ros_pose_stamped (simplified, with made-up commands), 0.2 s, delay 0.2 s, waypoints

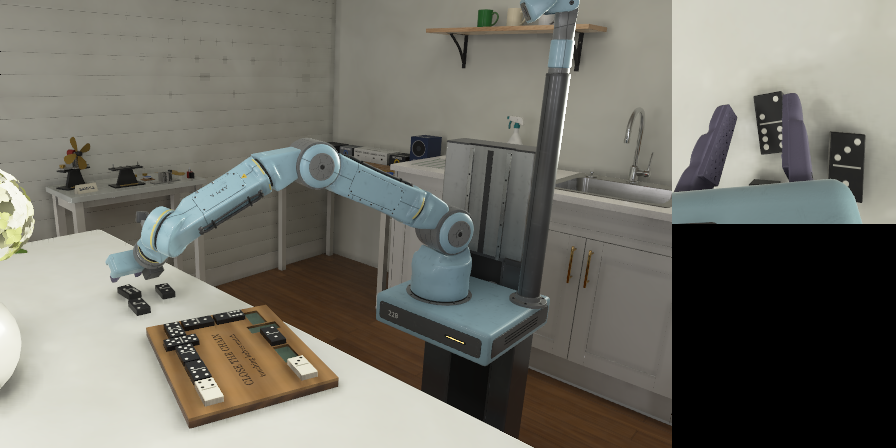R 696 -363 48, 1 -76 -65, -100 -1 -1, 40. Base. Camera 1201 719 488, -69 -67 -27, -70 72 3
pose: {position: {x: 0.6959, y: -0.3631, z: 0.0478}, orientation: {x: 0.643, y: -0.640, z: 0.300, w: 0.294}}
gripper: {position: 0.0400}
base: {forward: 0.0000, left: 0.0000, turn_left: 0.000}

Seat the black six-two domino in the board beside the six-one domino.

pose: {position: {x: 0.6981, y: -0.3707, z: 0.0267}, orientation: {x: 0.646, y: -0.634, z: 0.304, w: 0.297}}
base: {forward: -0.0001, left: 0.0003, turn_left: 0.000}
